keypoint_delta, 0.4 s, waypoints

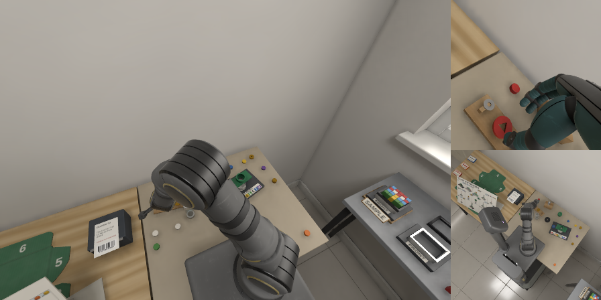R -248 689 354, -5 100 1, -43 -3 90, 39, tips 13 13 104, 17 65 105, 4 65 105. Base. Camera 750, 0 74 67, 100 0 0

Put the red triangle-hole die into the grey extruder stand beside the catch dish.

R499533500502501495498500504t500500500i500500500m500500500 B500500500
